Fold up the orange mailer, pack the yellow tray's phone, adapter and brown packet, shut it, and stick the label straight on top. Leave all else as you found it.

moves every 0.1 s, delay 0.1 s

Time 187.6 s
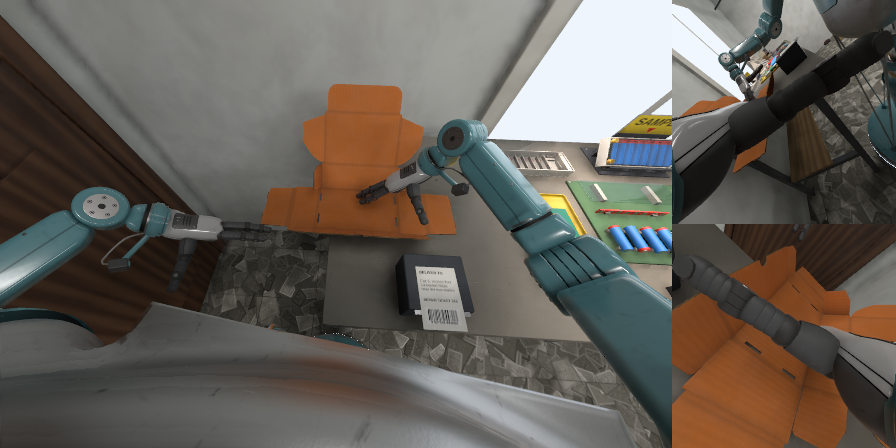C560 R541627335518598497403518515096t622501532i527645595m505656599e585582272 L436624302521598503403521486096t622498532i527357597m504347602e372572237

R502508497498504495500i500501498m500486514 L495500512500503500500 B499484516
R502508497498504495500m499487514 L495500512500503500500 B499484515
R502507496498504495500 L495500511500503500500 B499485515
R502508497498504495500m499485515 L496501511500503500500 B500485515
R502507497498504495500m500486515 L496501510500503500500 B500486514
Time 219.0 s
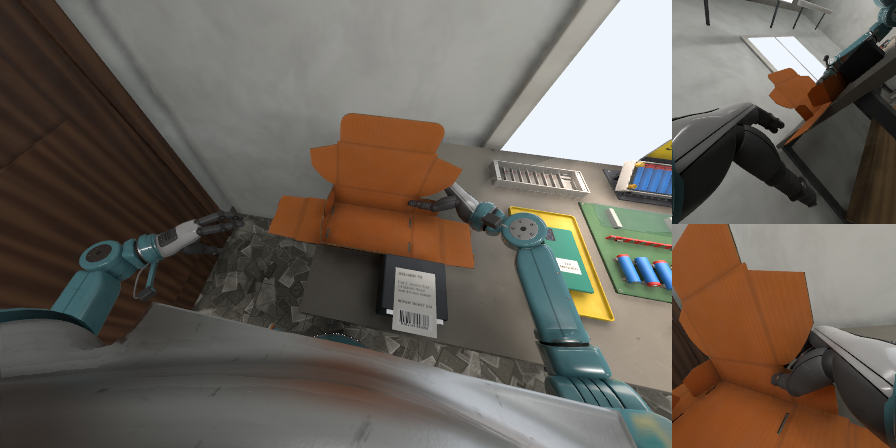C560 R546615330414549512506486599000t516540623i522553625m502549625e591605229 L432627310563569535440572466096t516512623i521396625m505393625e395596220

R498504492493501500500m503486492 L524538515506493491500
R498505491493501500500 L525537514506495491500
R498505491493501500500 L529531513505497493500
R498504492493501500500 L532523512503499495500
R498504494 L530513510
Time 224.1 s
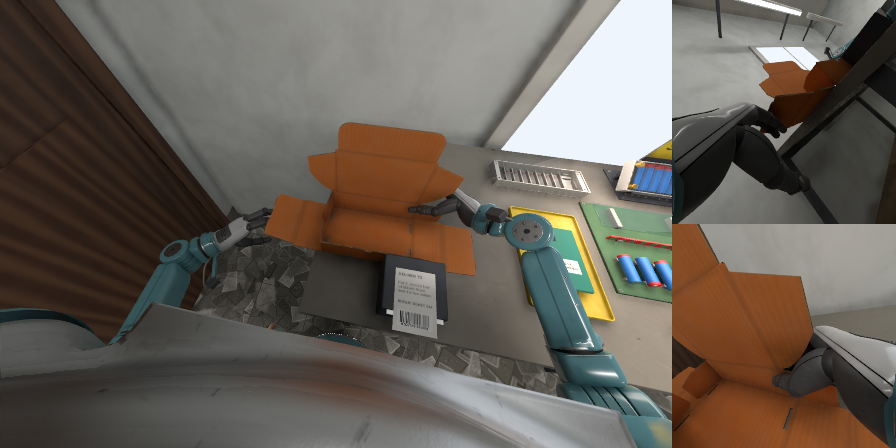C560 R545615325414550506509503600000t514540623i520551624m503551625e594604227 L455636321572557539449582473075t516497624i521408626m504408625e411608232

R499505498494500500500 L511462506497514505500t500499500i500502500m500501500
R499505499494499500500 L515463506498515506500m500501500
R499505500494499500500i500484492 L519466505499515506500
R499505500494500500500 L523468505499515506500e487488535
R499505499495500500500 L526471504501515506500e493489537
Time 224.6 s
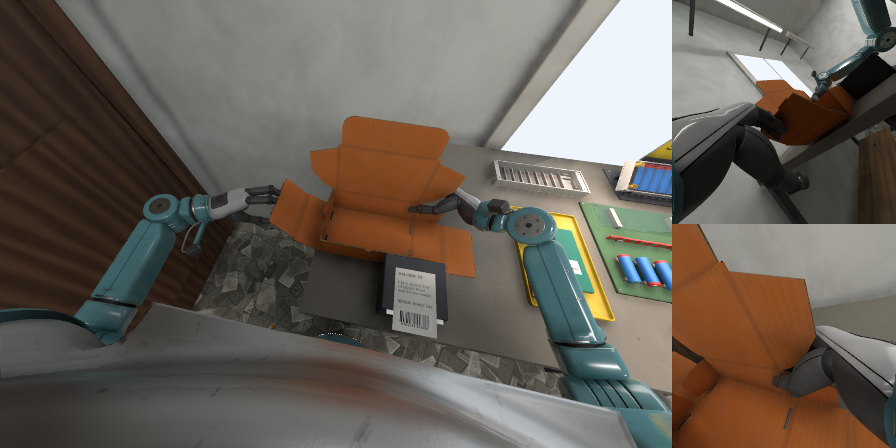C560 R546615325413550502509511599000t514539623i520551624m503551625e595603229 L461617323573566517435575485070t515496624i521410625m504411625e400602245

R499505499495499500500 L528475504503515506500e500491537
R499505499496499500500 L529480504504514505500
L528485504505513505500
R499505498498500500500t499532483i500485493m503482489 L528489503505512506500
L528492502506512506500
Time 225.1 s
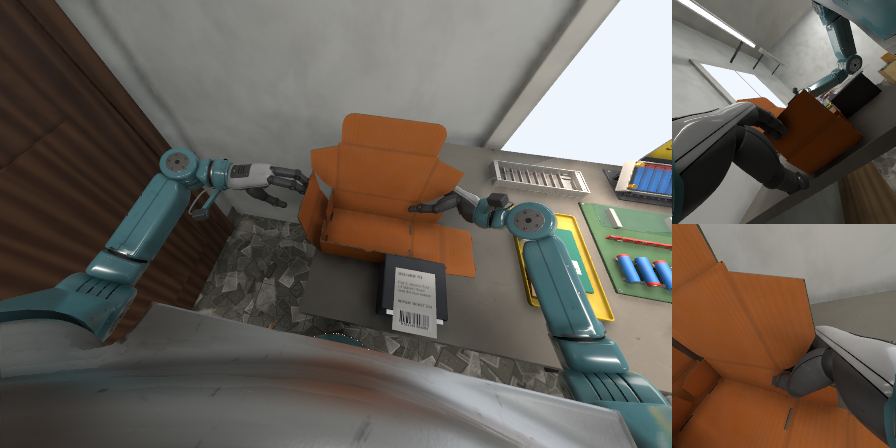C560 R546615326413549500509516598000t514539623i520551624m503551625e595602231 L475605325568574502426567506070t515496624i521412626m504411625e400598264

Ri501484492 L527496502506509505500
Ri502482491 L525500501505505504500i500498500
L524504500505502502500
R499504498i501484492 L522508499505501500500
Ri498486493 L520512498505500499500
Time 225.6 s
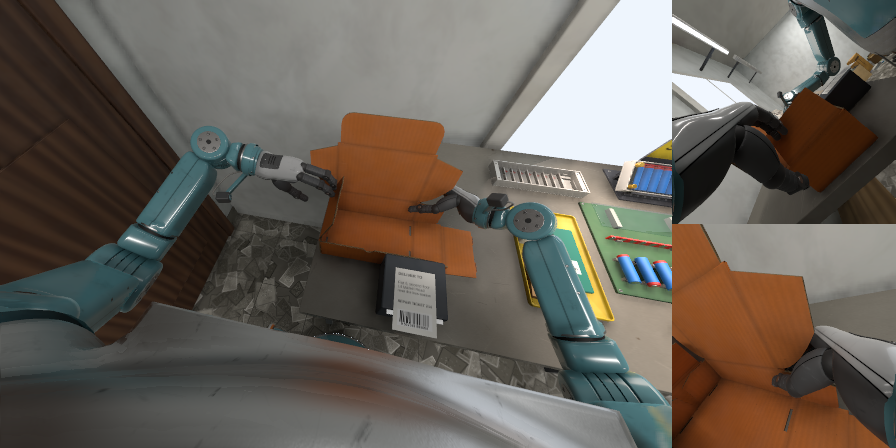C560 R546616326413549500509516598000t514539624i521551624m503551625e595602231 L489604325561579501423559523070t515496624i521412626m504411625e407597275

L517516498504500499500
Ri501483492 L513519498
L509519498i500498499
L505513499501499500500
Ri500485492 L502506499
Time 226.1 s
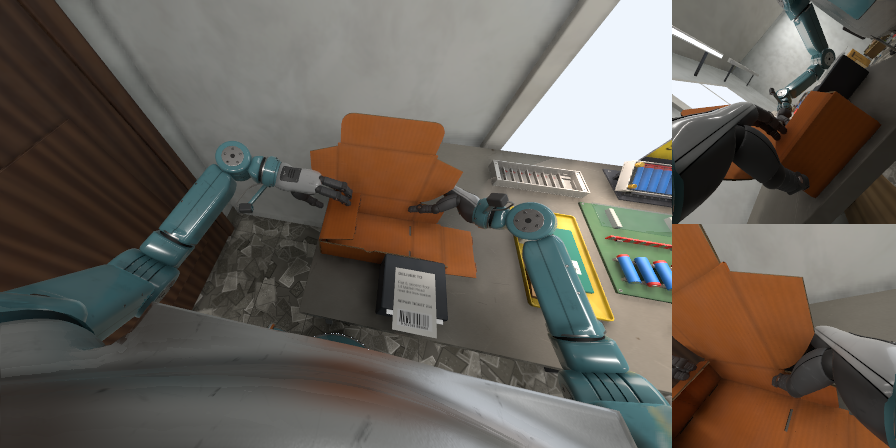C560 R545615326413549500509516598000t514539623i520551624m503551625e595602231 L496612325563578505424559527071t515496624i521409625m504411625e413601273

hold
Li500501501
Ri501483492
L501500499500501499500t500495500i500503501
R499504498501500500500i501484492 L502498497499501496500i500501500
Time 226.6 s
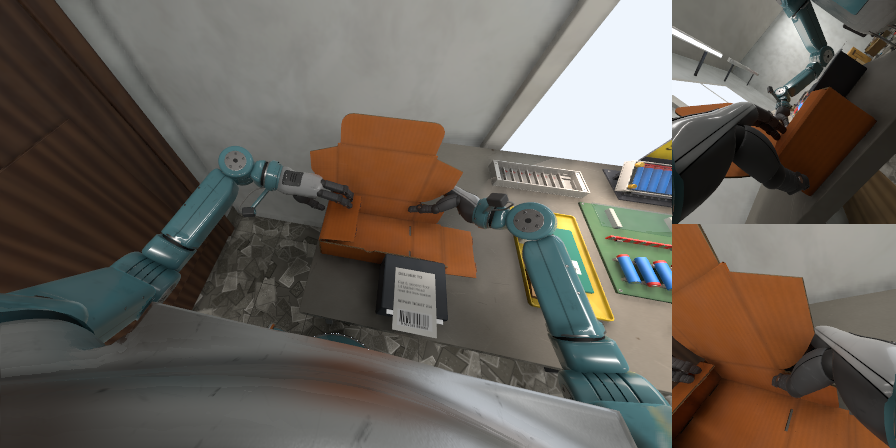C560 R545615326413549500509516598000t514539623i519551624m503551625e595602231 L497613325563578506424559527072t515496624i521409625m504411625e413601272

R499504498502500500500t498532483i498487494 L504501497499501496500t500495500
R498503497502499500500 L506507498501501498500t500495500
R499504498502499499500i500485493 L506511499502500502500t500495500
R499504498502500499500i501483491 L504512499503498506500t500499500i501502500
R499504498501500500500 L504511498504497510500t501494500i500506501m500503500
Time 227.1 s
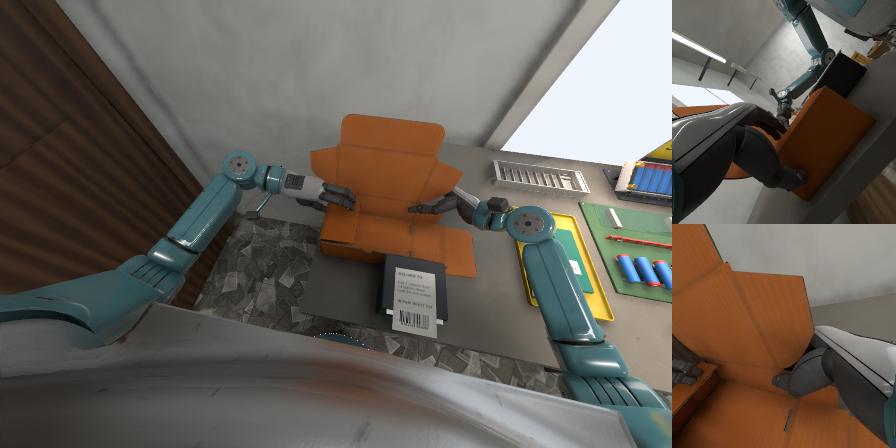C560 R546615325413549502509512599000t514540623i518551624m503551625e595603230 L499615324565575505426562528066t515491624i521409625m504411625e415602271

L504511498505497515500i500507501
Ri499486493 L502508499505496517500t501493500
L501508499505496517500t501493500i500504500m500502500
Ri497488494 L501507499505495516500i500504500m500502500
Ri495490496 L500506499505496515500t501495500i500504500m500503500
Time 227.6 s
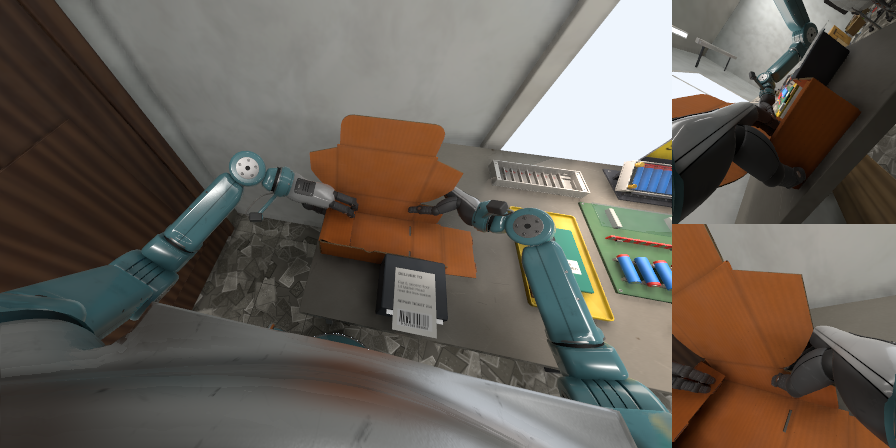C560 R546616325413549503509510599000t515539624i525551624m503550625e595603229 L499620323544588515412539527057t515486624i521414626m504414625e412600273

L499504500505496513500i500505500m500503500
R499504499t499532483i498486493 L498504501504496512500t500496500m500503500
L497504501504496511500t500496500i500505500m500503500
L496503501504497509500t500496500m500503500
Ri500485493 L497503501503498508500t500496500i500505500m500503500
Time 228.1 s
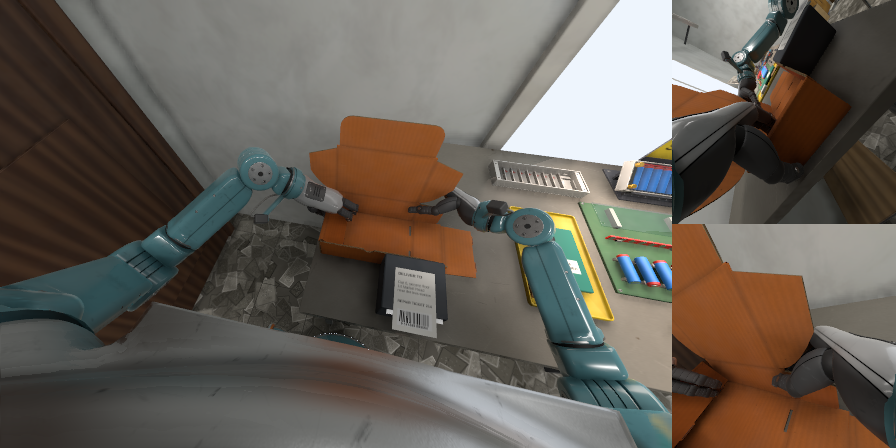C560 R545615325413549503509510599000t514539623i520551624m503551625e595603229 L497622323521595525404515522047t516480624i521418626m504418625e412598277

L498502501t500496499i500505499m500504499
Ri501484492 Li500506499m500504500
R500500500500500500500i503483492 L500500500t500496499i500506499m500503500
Lt500496499m500503500
Ri500485493 Lt500495500i500506500m500503500
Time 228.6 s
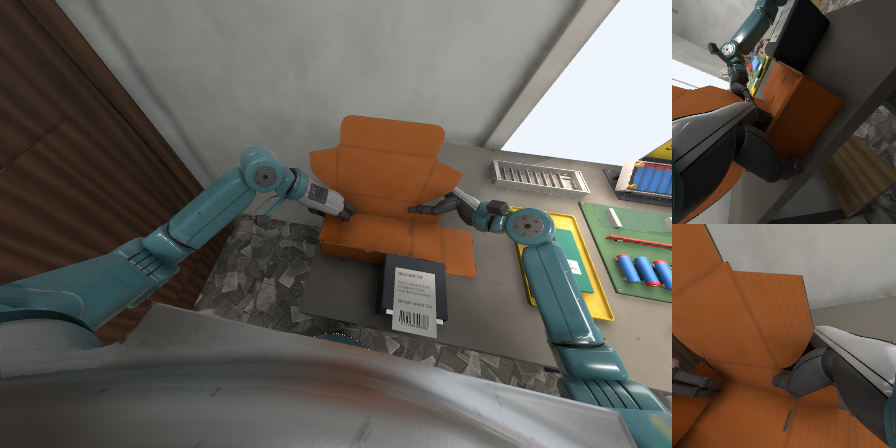C560 R545615325413549503509509599000t514539623i519551624m503551625e595603229 L496623324514595528403508521037t516474623i521423625m504423625e412598277

Lt500495500i500507500m500503500
Lt500494499i500508499m500503499
Ri498487494 Lt500492498i500508499m500504499
R500501499 L500500501t500490497i500508498m500504499
R499503499499500500500 L500500501500500499500t500489497i500507499m500504500
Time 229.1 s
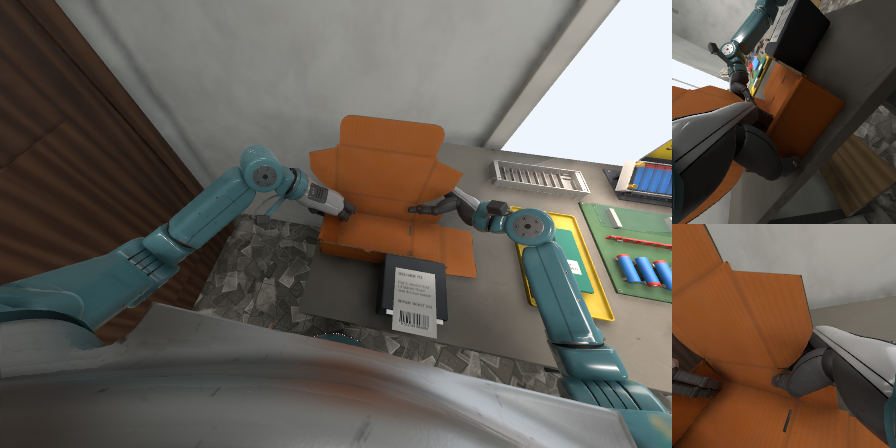C560 R545615325413549503509510599000t514539624i523551624m503550625e595603229 L496623324514595528402508521028t516471623i521428625m504428624e412598277

R498503499 L500500501501500500500t501489497i500507499m500503500
R498503499 L500501500502499503500t501488497i500506499m500503500
L499501501503499504500t500487496i500508498m500503499
L498502501503499503500t500486496i500509498m500503499
L497503502502499501500t501485495i499510498m500504499
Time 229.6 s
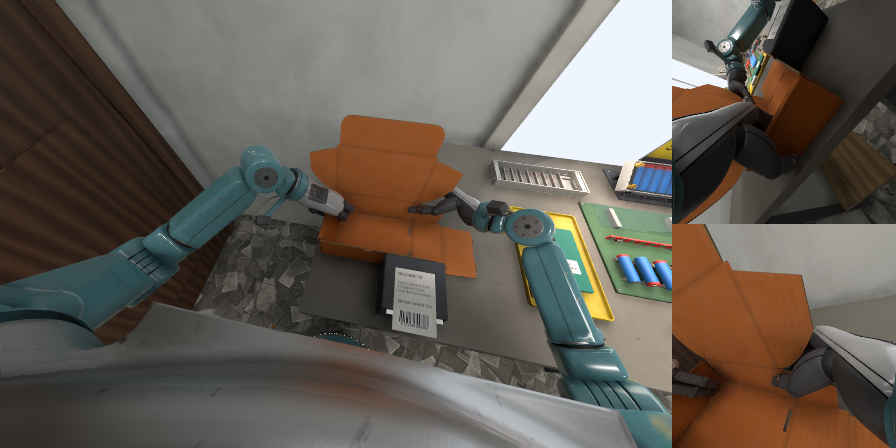C560 R545616325413549503509510599000t515539624i523551624m503551625e594603229 L496623324511595530402505520021t516467623i521432625m504432624e412598278

L497503502502500500500t501485495i499511497
R499503499 L496503502t501484495i499512497m500505499
L496502502i500513497
Lt501484494i500513497m500506499
Rt500532483m502482489 Li500514497
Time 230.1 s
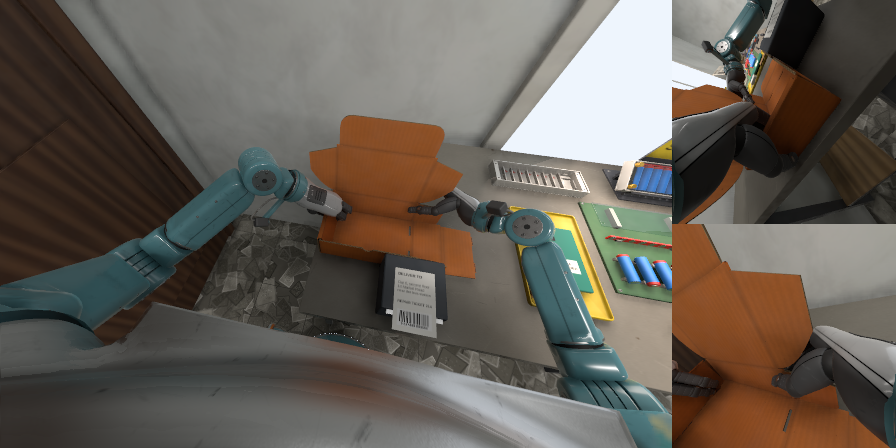C560 R545616325413549503509510599000t515539624i523551624m503551625e594603229 L495623325511594533402504520017t516464623i521432625m504432624e411598277

Lt501482493i499515496m500507498
hold
Lt501480492i499515496m500507498
Lt502479491m500507498
Lt502479491i500513496
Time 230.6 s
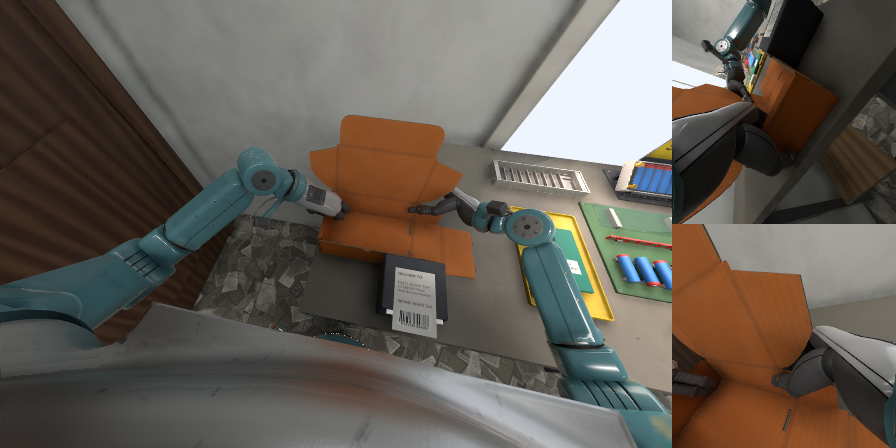C560 R545616325413549503509510599000t515539624i523551624m504551625e594603229 L494623325510594533402504520009t516461622i521438624m504437623e411598277

Lt502479491i500512496m500506499
Lt502478490i499513495m500506498
L501501500503500498500t502479490
L500501499510501495500t501484493i499510497m500505499
L499501499514502494500t501488495i500507498m500503499
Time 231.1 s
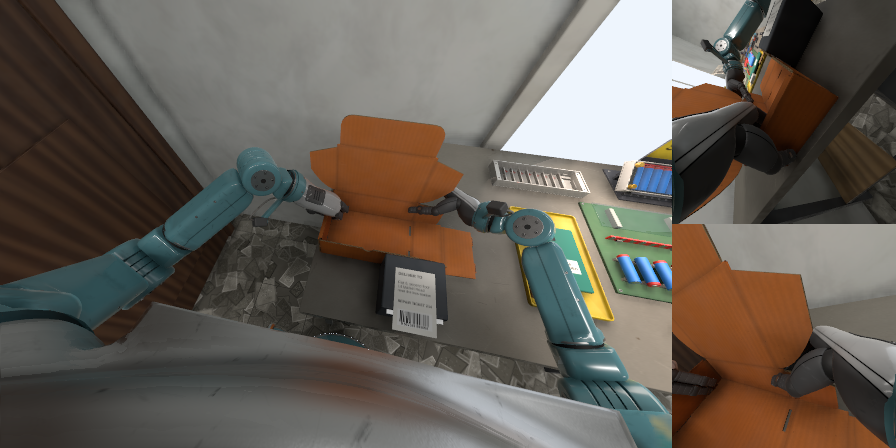C560 R546616325413549503509510599000t515539624i523551624m504551625e595603228 L494624325511593534402504520004t516459622i520440624m504440623e410598276

L499501499513503494500t501490497i500506499
L500502499510503495500t501492498i500505499m501503499
L500502499509502495500t500494498i500504499m501502499
L500502499510502494500i500503499
L499502500513502494500t500494498
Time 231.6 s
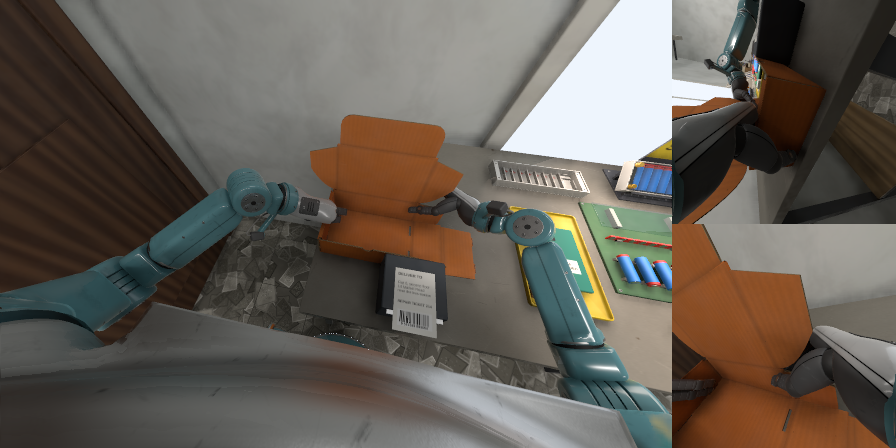C560 R546616325413549503509510599000t515539624i523551624m504551625e595603229 L494624325521583552404509525005t516460623i521440624m504439624e404599268

L499503500514502494500t500493498m500503499
Rt500533482i497486493m501482488 L499506499513503495500
L499511498510503497500m500502500
L498516498t499492497i500504499m500501500
L498517498i500503499
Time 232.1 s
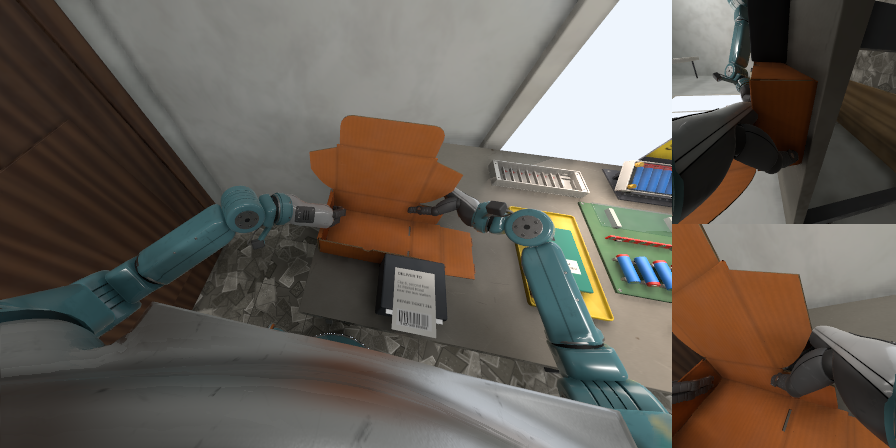C560 R545616325413549503509510599000t516539624i526551624m504550625e594603229 L494622326529570565405513529006t518462624i521441624m505440624e400599263

L498517498
Lt499493498
hold
Rt501534482
Rt500532483i494488494m501483489 L498516498t500491497i500504499
Rt500530485i494490495m501484490 L498509499t501483493i500509497m500504498
Rt500528486 L498502500506504499500t501478491i500512496m500505498
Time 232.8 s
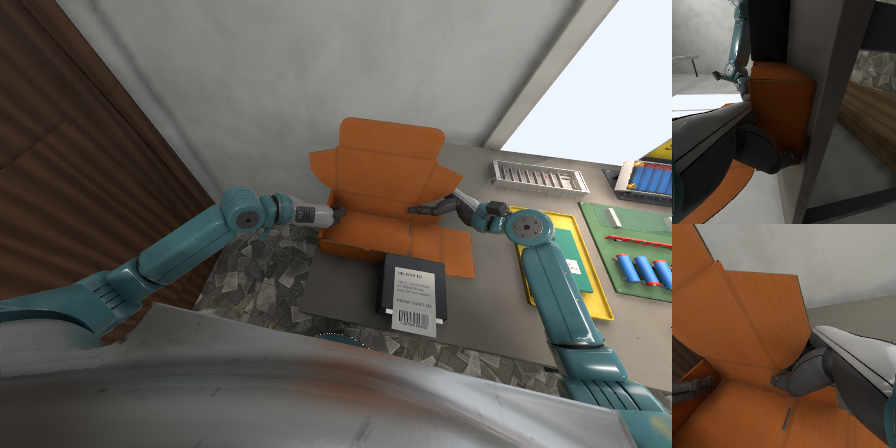C560 R545616325413549503509510599000t516539624i526550624m504550624e594603229 L494623326529571565405513528006t517462623i521441624m505440624e400599263

R500502507t500527488i496491496m501484491 L500501506
R502503514t500526488m501485491 L502501513t501478491i499513495m500506498e502499505
R504503523i498492496 L504502521
R506503528499499499500t500526488 L506502527t500478490
R507503531 L507502529i499512495
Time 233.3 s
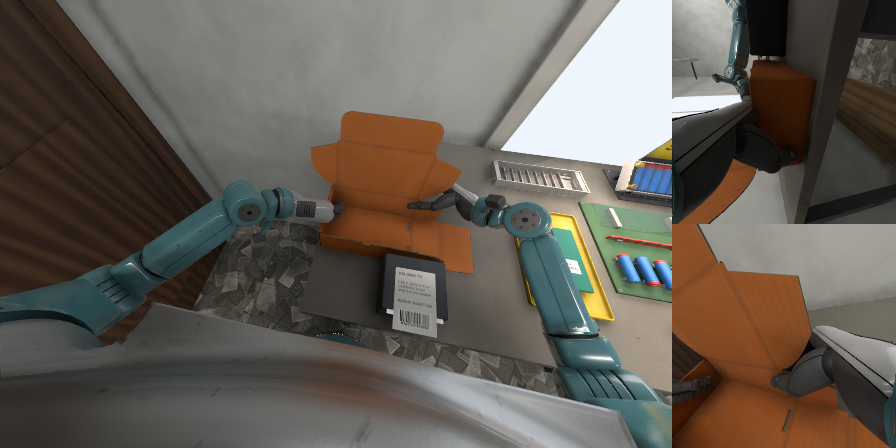C560 R546616330413549503509510599000t516538624i522551624m504550625e594603233 L495622331530570565405512530004t518461624i521442624m505441624e402598266

R507503531i499493497 L507502529
R506503527t499525489 L506502525504501498500
R505503522i499494498 L505502520
R503503513 L503502512
R502503506
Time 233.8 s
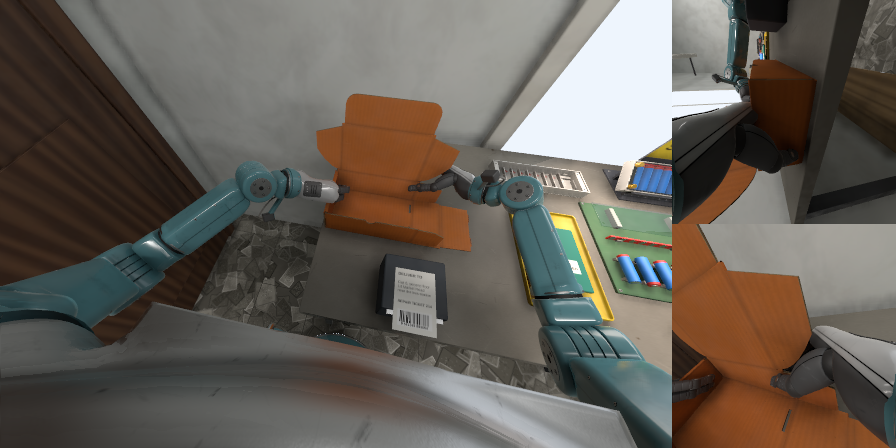C560 R548616343413549501507510599000t516538624i521551624m504550625e591599247 L497622344529569566405512529004t518461623i521442624m505441624e408597275

hold
L501502500
L501502500503502499500
Lt498478490
hold
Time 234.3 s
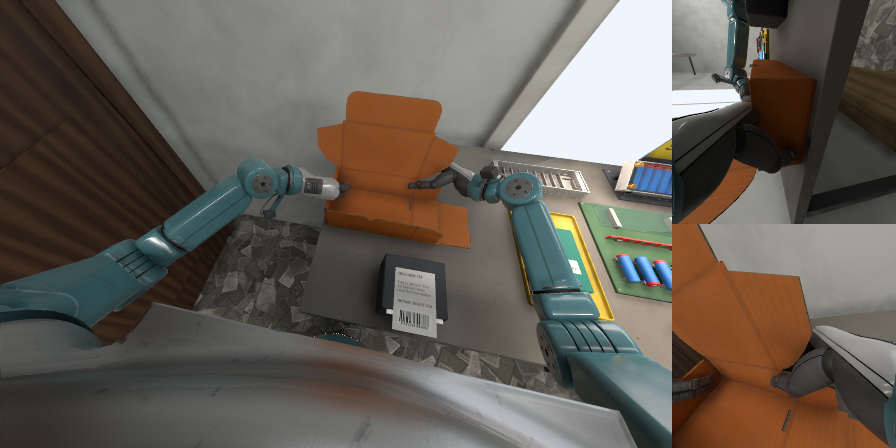C560 R549616344413549502508510599000t515538624i520551624m504550625e591599248 L497622345529570566405511529004t518461623i521442624m505441624e408597276

Rt499514495i500497499m501492496 L501503500
Rt500501500i500499500m500499500 L501505500
R504501501t500499500i500501500m500501500 L501508500
R509498501t499499500i500502500m500502500 L501510500
R517492501t499499499i500503500m500502499 L500511500
R526486501t499499499i500503500m500503500 L500511500t501478490
R535483501502497498500t500495499i500509500m499511500
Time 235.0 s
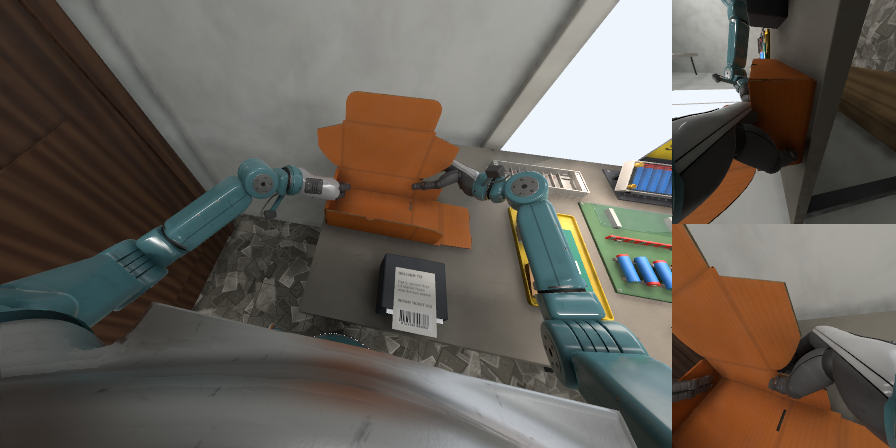C560 R552614344413550501508511599004t516533625i520553624m505552625e593598248 L498622345530570565405513530004t518460623i521442624m505441624e408597277

R545481501504492494500t500490499i500514501m500515501
R547484501507486490500t500487499i501515501m500515501
R539493500511481485500t500492500m500510501
R530501500513477482500t500498500m500505500 L500511500
R525504499514475481500t500502500
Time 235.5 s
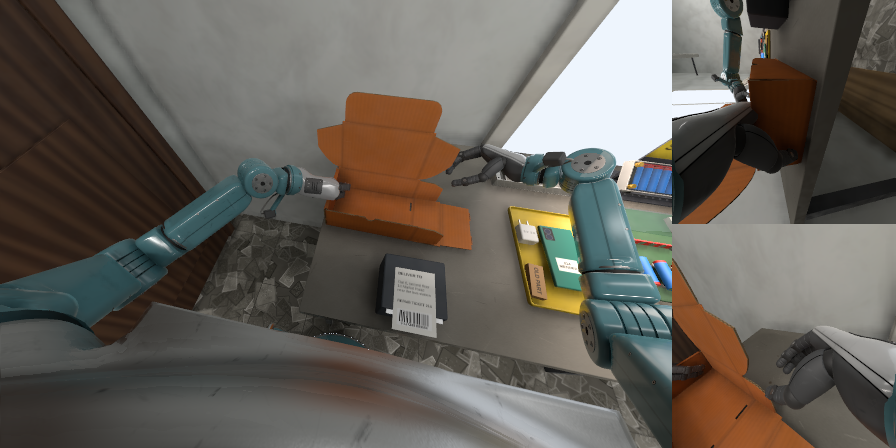C560 R573607344422562492490500600034t515520624i521569625m504569626e601588254 L498622345530570565405513530004t518460623i521442624m505441624e408597277

R524504499514475481500i500501500
R524505499514475480500
R524505499514475480500
R524505498514475480500t500500501
R524505497514475481500
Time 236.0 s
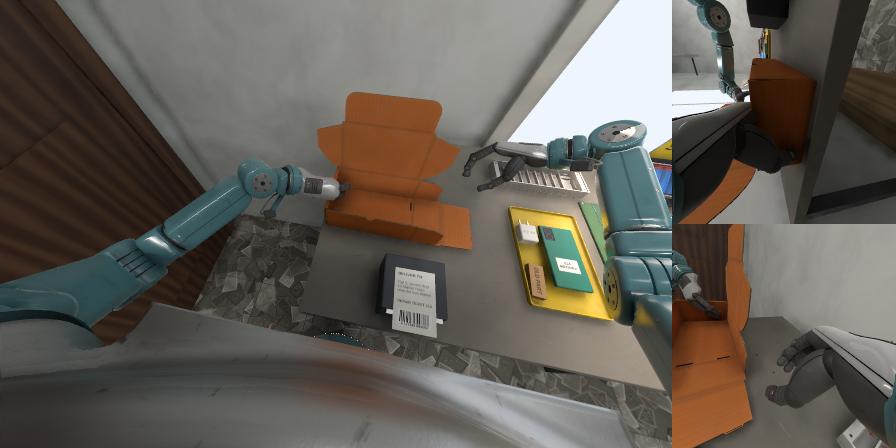C560 R587610342454587483446487583034t515522624i521571625m504571625e603574265 L498622345530570565405513530004t518460623i521442624m505441624e408597277

R524506497513475481500
R524506497513476481500
R523506497514476480500
R519505497512480484500
R510504499506489492500
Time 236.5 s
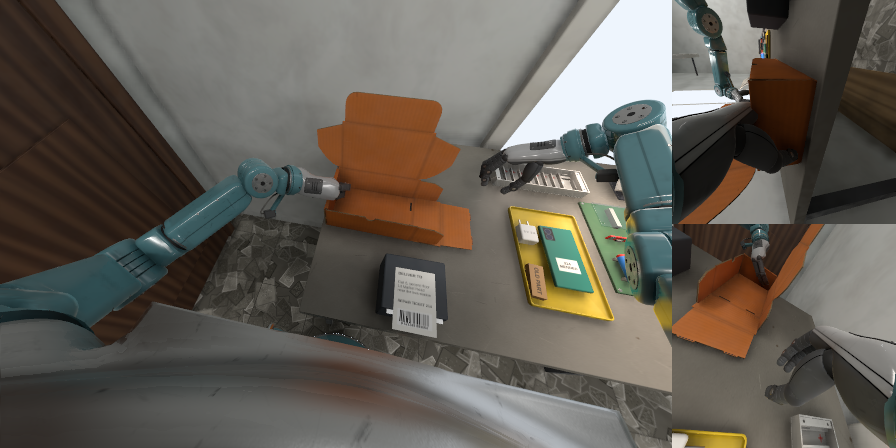C560 R601613341492600495412496548034t515522625i521571625m504571625e604567269 L498622345530570565406513530004t518460623i521442624m505441624e408597277

hold
R500501501
hold
Rt506494500i500506500m500507500
Rt508479500i500514501m500511501
Rt508481501i499514501m500513502
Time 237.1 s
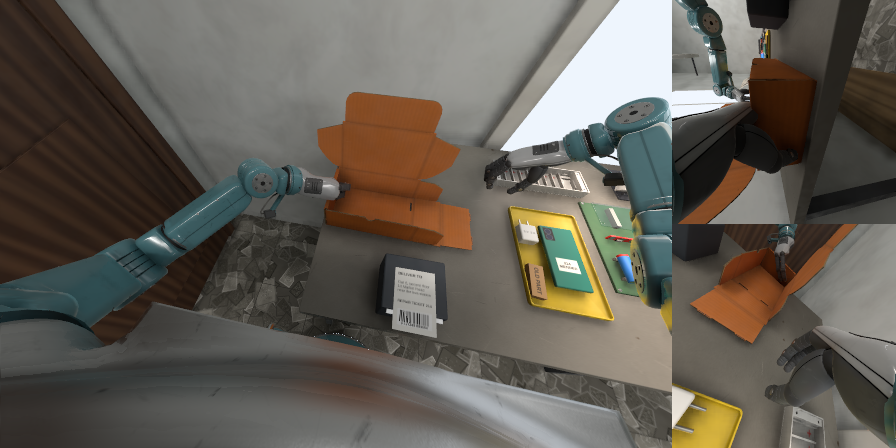C560 R604614340499600500408500539037t517521625i521573625m504572625e605567269 L498622345530570565406513530004t518460623i521442624m505441624e408597277

Rt507479499i500514500m500514502
Rt508480497i501514499m500514501
Rt508480495i502514498m500514500
Rt508482493i502513497m500514499
Rt510483491i502513496m500514498
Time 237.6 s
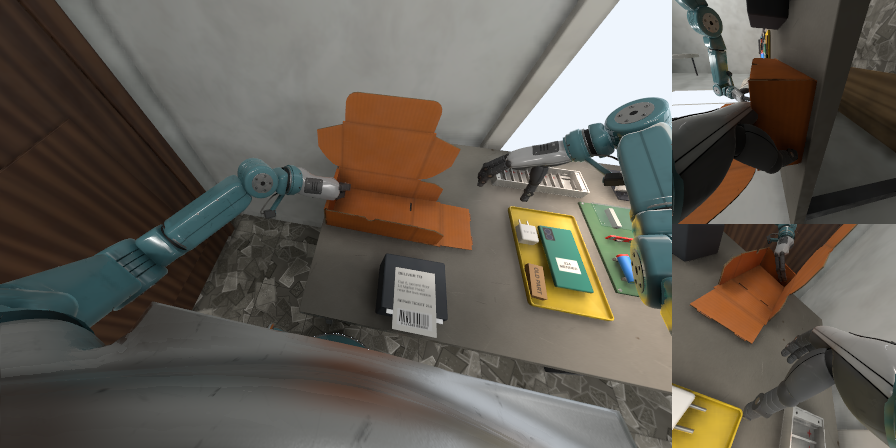C560 R604614340499600500408499539093t530488623i522596625m504595628e605567269 L498622345530570565406513530004t518460623i521442624m505441624e408597277

Rt509486491i501513495m500514497
Rt507490493i501513495m500514497
Rt509495494i501513494m500514496
Rt509498496i501512494m500514495
Rt509499496i501512493m500513494
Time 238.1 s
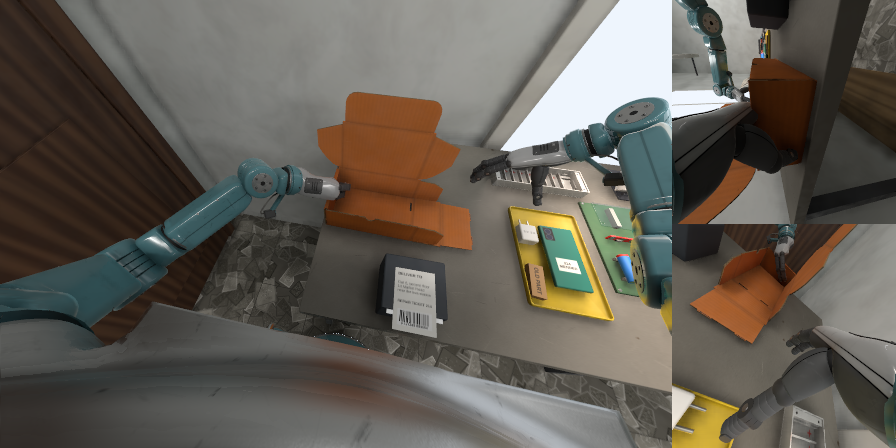C560 R604614340499600500408499539096t543469612i524617618m504617624e605567269 L498622345530570565406513530004t518460623i521442624m505441624e408597277

Rt506500498i501512492m500513493
Rt506500498i501510493m500513493
Rt505500498i501508493m500512492
R500501502t507500497i501506494m500509493
Rt508501496i501505495m500507495
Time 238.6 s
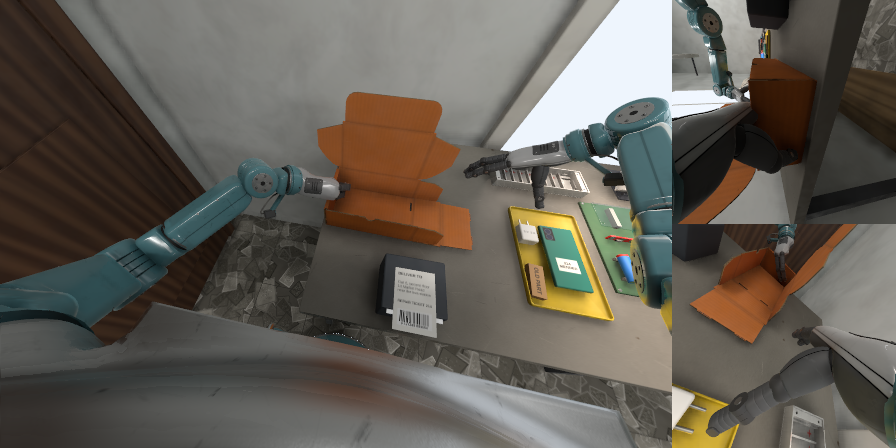C560 R604614340499600500408499539096t555468607i526634607m504638613e605567269 L498622345530570565406513530004t518460623i521442624m505441624e408597277

Rt508501497i501507493
R500501501t507501497i501506493m500503498
Rt506501497m500503498
Rt508501496
R495506500500501499500t501500499m501500500
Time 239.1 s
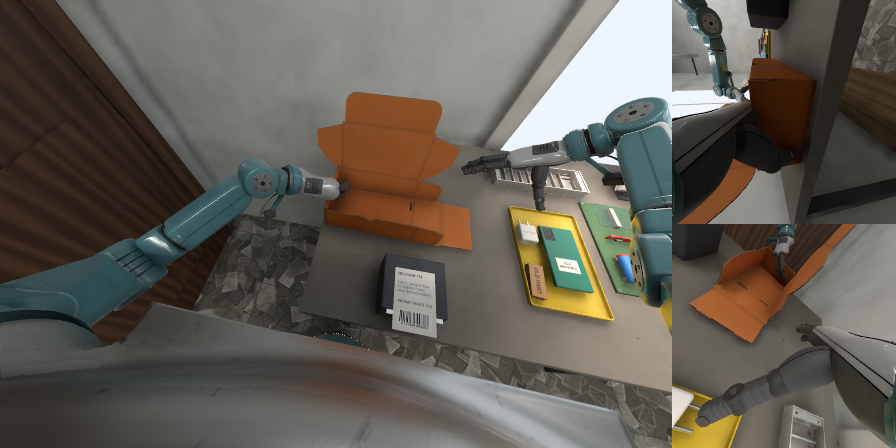C560 R604614341499600500408499539096t566469602i527643597m504646607e605567269 L498622345530570565406513530004t518460623i521442624m505441624e408597277

R484516497500503499500t501499499m501500500
R474523495500505500500t501499499
R468522493500506501500t501500499
R465518493500506501500t502500498
R463513494500506500500t502499498
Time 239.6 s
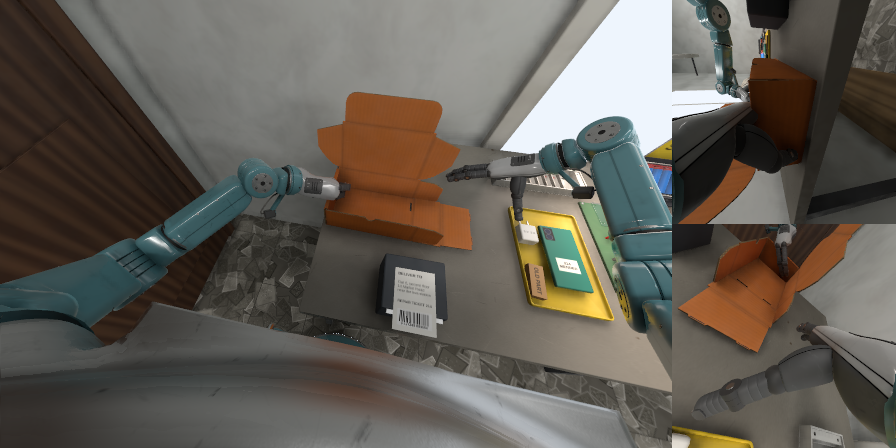C560 R595622338500600500411500545096t571471601i527644596m505647607e605576262 L498622345530570565406513530004t518460623i521442624m505441624e408597277

R470508494500504500500t501500499
R487504493500501501500t501499499
R502502491500498501500t501499499
R508500486500495500500
R505499481499494500500t502499497e511498486
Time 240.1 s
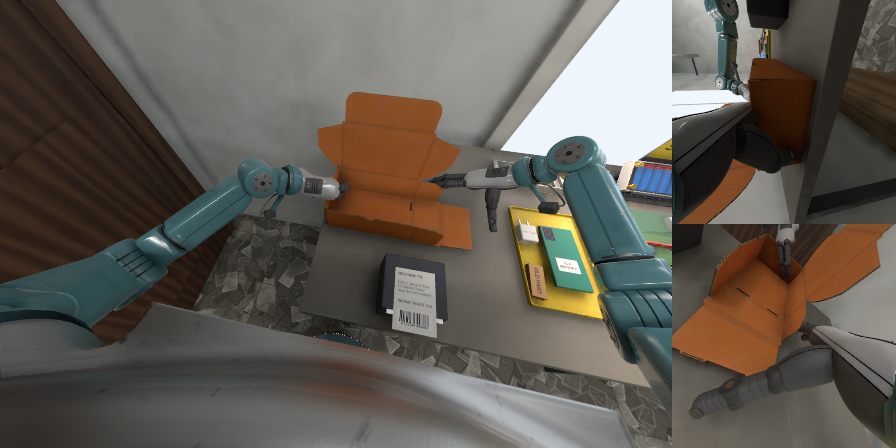C560 R584625334500600500413500549096t573472600i527644596m505647607e605583255 L498622345530570565406513530004t518460623i521442624m505441624e408597277

R498500478499493500500t504499496i500500501
R489502478500492500500t503499497i500499501
R480503483500491500500t501500499i500498502
R476503490500491501500t501500499i503501498
R477503496499492501500t502500498i504502498
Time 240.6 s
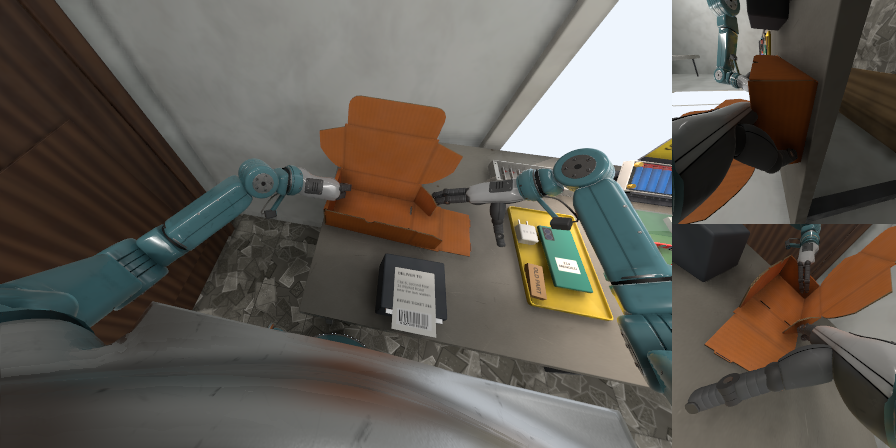C560 R581626324500600500407500538096t577472597i525642598m505647607e608585248 L498623345531570565406513531004t517459623i521441624m505440625e408597277

R478503500t501500499i504503497
R477503500500502500500t501500499i503502497
R475503499500508500500i500501499m500501500
R476503500500513500500i498500500m500501500
R479503502500514500500t501500499i498499502m499501499
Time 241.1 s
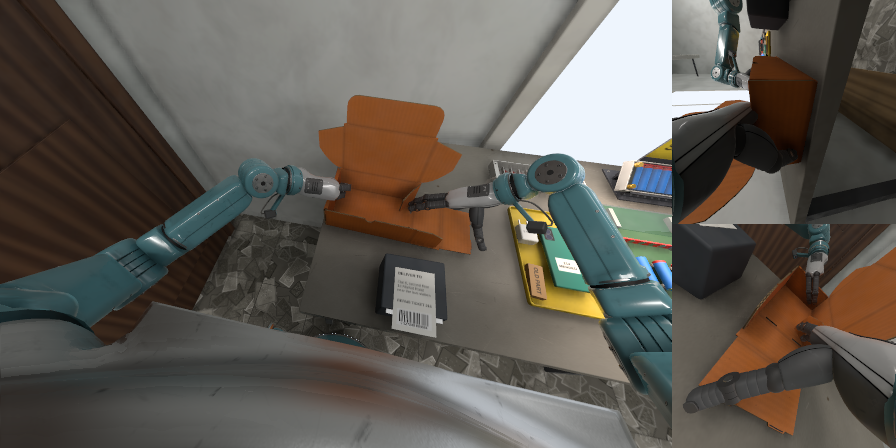C560 R569627322500600500407500537096t579471595i529645594m505646608e605588248 L498623345531570565406513531004t518460623i521441624m505440625e408597277

R484503503500512500500i499500500m499504497
R489503504500509500500m499504496
R494503504500506500500i500501498m498504496
R500503502500500500500t501500499i500501498m498504496
R508504499500493500500m498503497
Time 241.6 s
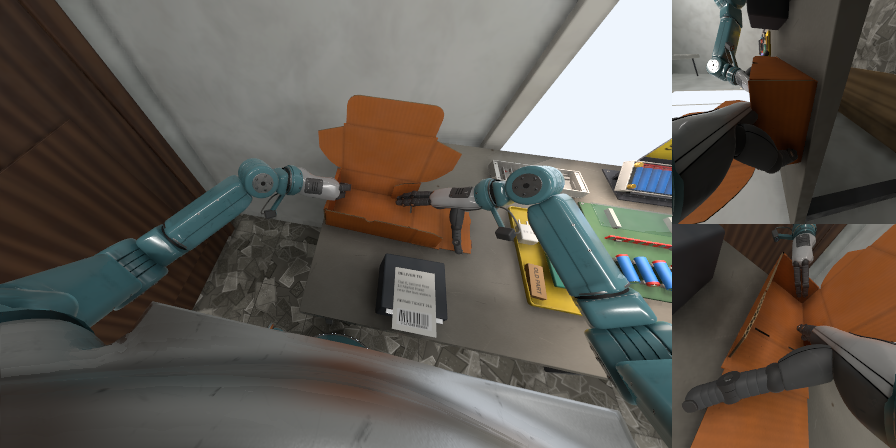C560 R561628323500600500416500554096t579471594i527644596m505649606e603592246 L498623345531570565406513530004t518460623i521441624m505440625e408597277

R514504497500489500500i500502498
R517503499500489500500i500502498m499501499
R517502501500490500500t501500499m500500501
R516502502499490500500i500501498m501499502
R517502502499491500500m502499502
